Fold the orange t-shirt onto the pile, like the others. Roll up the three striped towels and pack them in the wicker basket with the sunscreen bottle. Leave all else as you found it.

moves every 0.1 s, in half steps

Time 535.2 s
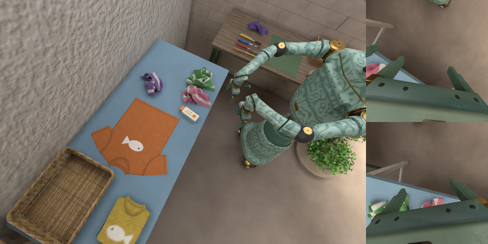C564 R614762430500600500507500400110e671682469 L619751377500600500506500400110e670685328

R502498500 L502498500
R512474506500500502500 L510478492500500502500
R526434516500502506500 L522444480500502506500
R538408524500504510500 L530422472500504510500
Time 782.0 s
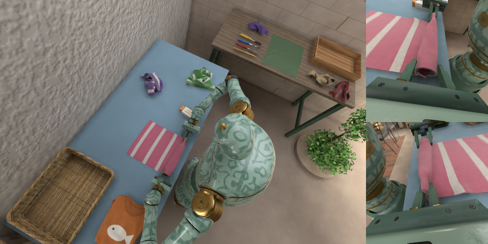C564 R533782346463549421408494539010e604721430 L508783296537550578588506454052e493715194

L500500500500500500490
hold
L500498500500500500497
hold
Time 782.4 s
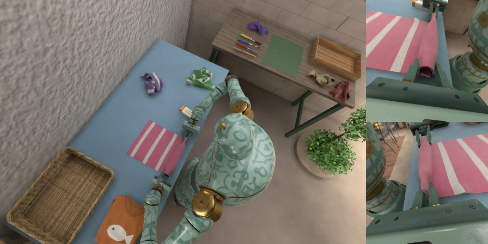C564 R533782346463549421408495539010e604721430 L508783296537550578588506454040e493715194

hold
L502500500500500500490
hold
hold
hold
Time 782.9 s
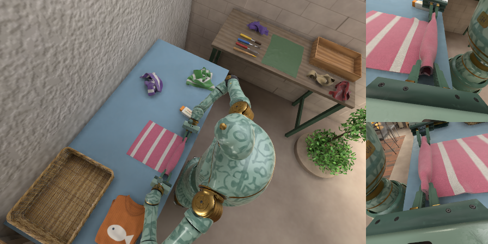C564 R533782346463549421408494539010e604721430 L508783296537550578588506454030e493715194

L500500500500500500490
hold
hold
L500500500500500500490
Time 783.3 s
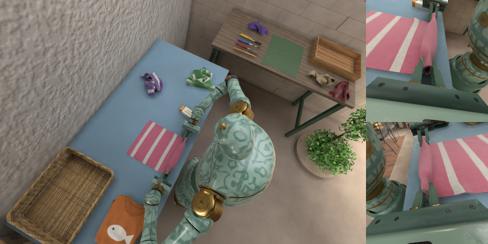C564 R533782346463549421408494539010e604721430 L508783296538550578588506454020e493715194

hold
hold
L500498498500500500494
L500498498500500500494
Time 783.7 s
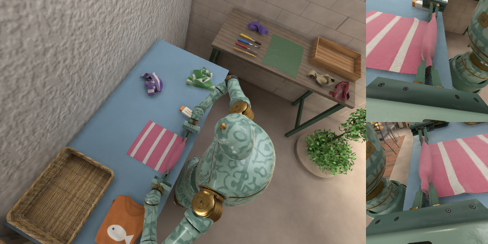C564 R533782346463549421408494539010e604721430 L508783296538550578588506454010e493715194

L500500500500500500495
L500500500500500500495
L500500500500500500495
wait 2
R486480508492504498500 L488478506504496492500
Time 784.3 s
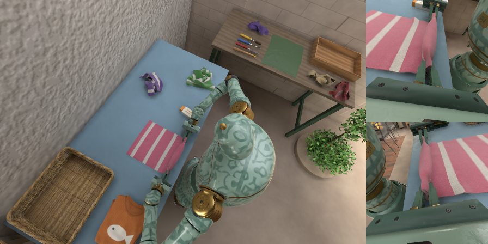C564 R533782347463549421408495540010e604721430 L508782296538549578589505454009e493715194

R474460514482508494500 L476458510508492482500
R470454516476508494500 L472452512510492478500
R468454516476508494500 L470450514512492478500
R460456518476508492500 L462454518510494478500
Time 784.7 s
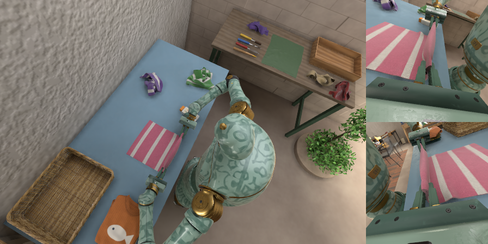C564 R525772350460537416411507545009e605721429 L501772299540537584591494459009e494714193

R452460522478506492500 L454458522508494476500e484500514
R450462524478504492500 L450460524506494476500
R450460526478506492500 L450460524506494476500
R452460524478506490500 L450460522506494476500
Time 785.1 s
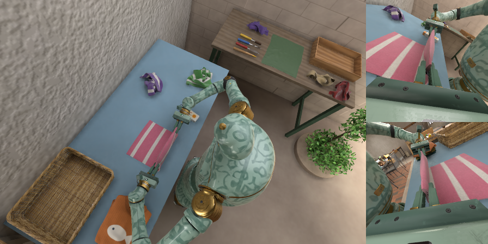C564 R514763356459525412414521546009e601724429 L490763304542525587590479462009e490715197

R452460524478506490500e474502500 L450460522508496478500
R450460526478506492500 L448462522508496478500
R452464526478506488500 L452464522504494474500
R472478518474508466500 L470476512490490458500
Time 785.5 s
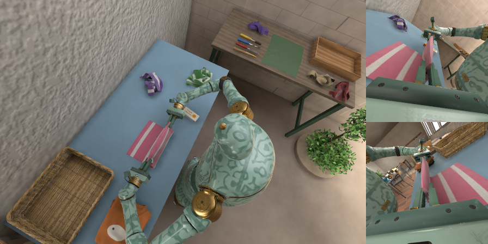C564 R504755361458514410419538544009e595725428 L479755309543514589586463465009e486717202

R492492506470512444500 L490492502474488440500
R502500502468512434500 L500498498468488434500
R504500502468512432500 L502500496466490432500e492482502
R504502502468512430500 L500502496466490432500
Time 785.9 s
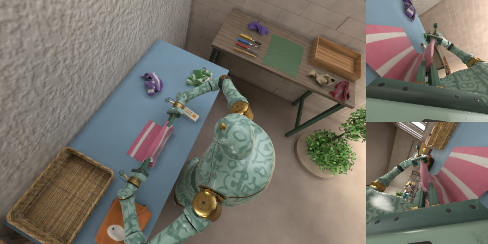C564 R503754361457513411452580535009e593723429 L479755310543514589557419485008e485715203

R504502502468512430500 L500502498466490432500
R502500502468512432500e492480508 L500500496466488432500
R502502502468510432500 L500500496466488432500
R504502502468510430500 L502502496466490432500
